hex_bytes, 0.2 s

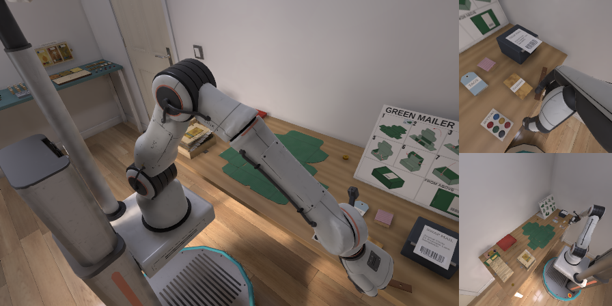R 276 708 388, -9 88 48, 83 33 -46, 52, tips 22 16 177, 21 116 178, 9 62 105, -14 57 94, -31 56 85. Base. Camera 749, -6 60 80, 99 10 0

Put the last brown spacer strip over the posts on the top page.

8127F17C88017F87F6A668018347F38067AF7C8800800800800800800800800800800800800
